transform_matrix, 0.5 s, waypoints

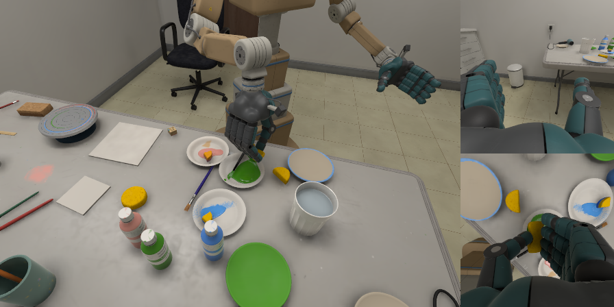R 559 -424 103, 26 -6 -96, 10 -99 8, 17, tips 0 -24 180, 43 19 183, 14 19 183, -14 19 183, -43 19 183. L 558 318 99, 81 -58 -9, -58 -81 1, 156, tips 0 97 180, 43 -93 183, 14 -93 183, -14 -93 183, -43 -93 183. Camera 959 -724 589, -61 33 -72, 47 88 1
right matrix: 0.960 0.100 0.261 0.559 0.118 -0.991 -0.056 -0.424 0.253 0.085 -0.964 0.103; gripper: 0.017; thumb: 0.000 -0.024 0.180; index: 0.043 0.019 0.183; middle: 0.014 0.019 0.183; ring: -0.014 0.019 0.183; little: -0.043 0.019 0.183
left matrix: 0.082 -0.582 0.809 0.558 -0.041 -0.813 -0.581 0.318 0.996 0.014 -0.091 0.099; gripper: 0.156; thumb: 0.000 0.097 0.180; index: 0.043 -0.093 0.183; middle: 0.014 -0.093 0.183; ring: -0.014 -0.093 0.183; little: -0.043 -0.093 0.183

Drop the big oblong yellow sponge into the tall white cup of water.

right matrix: 0.909 -0.252 0.331 0.621 -0.229 -0.968 -0.106 -0.416 0.347 0.020 -0.938 0.164; gripper: 0.015; thumb: 0.000 -0.024 0.181; index: 0.043 0.017 0.183; middle: 0.014 0.017 0.183; ring: -0.014 0.017 0.183; little: -0.043 0.017 0.183
